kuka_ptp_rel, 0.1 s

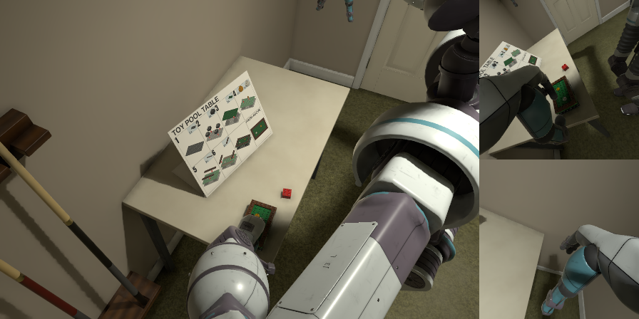R joints 16 73 12 109 68 -72 15, 604 -573 1112, 0 0 -100, 100 0 0, 119, tips 21 -14 152, 30 130 154, 6 130 155. L joints 25 105 -59 136 105 -16 -59, 290 355 901, 2 1 -100, -36 93 0, 24, tips 24 -27 134, 25 -90 136, 9 -54 93. Torso joints 532. Camera 47 690 1866, 39 -46 -80, -77 -64 0

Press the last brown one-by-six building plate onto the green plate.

R: PTP_REL {A1 0.14, A2 0.04, A3 -0.17, A4 -0.02, A5 -0.01, A6 0.02, A7 0.05}
L: PTP_REL {A1 2.88, A2 1.48, A3 -2.83, A4 0.04, A5 4.30, A6 -0.89, A7 -4.74}
L: GRIP(38.9)
L: SET_thumb({thumb_x -1.6, thumb_y 4.0, thumb_z 6.2})
L: SET_index({index_x -1.4, index_y -2.5, index_z 5.4})
